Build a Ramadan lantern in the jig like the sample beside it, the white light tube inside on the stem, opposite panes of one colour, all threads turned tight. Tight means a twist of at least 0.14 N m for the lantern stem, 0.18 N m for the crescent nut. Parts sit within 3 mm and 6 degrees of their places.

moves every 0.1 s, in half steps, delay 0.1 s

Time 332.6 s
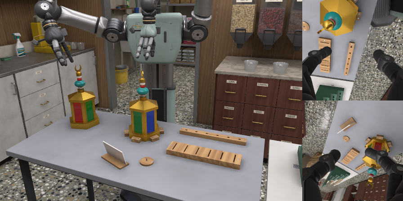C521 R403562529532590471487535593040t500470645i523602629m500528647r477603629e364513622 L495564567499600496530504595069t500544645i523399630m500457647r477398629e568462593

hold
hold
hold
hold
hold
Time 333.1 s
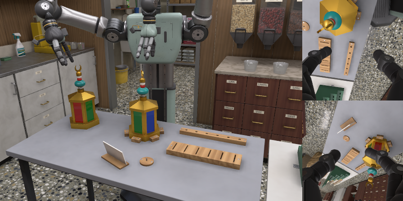C521 R403562529532590471487535593040t500470645i523602629m500528647r477603629e364513622 L495564567499600496530504595069t500544645i523399630m500457647r477398629e568462593

hold
hold
hold
hold
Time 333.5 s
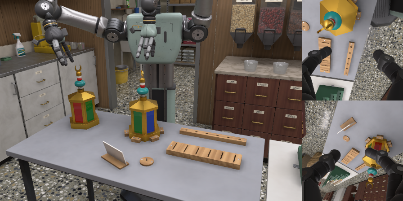C521 R403562530532590471487535593040t500470645i523602629m500528647r477603629e364513622 L495564567499600496530504595069t500544645i523399630m500457647r477398629e568462593

hold
hold
hold
hold
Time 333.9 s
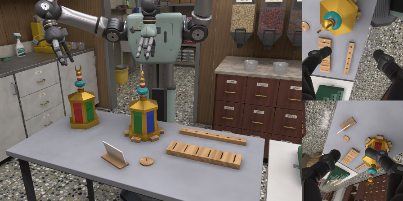C521 R403562530532590471487535593040t500470645i523602629m500528647r477603629e364513622 L495564567499600496530504595069t500544645i523399630m500457647r477398629e568462593

done
